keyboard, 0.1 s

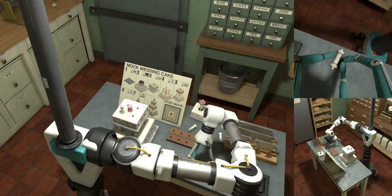R 200 1050 576, -27 87 -42, -84 0 54, 19, tips 0 -31 199, 7 5 199, -7 4 199. Base. Camera 1098, -2 70 71, 100 3 0

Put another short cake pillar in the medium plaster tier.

> f8
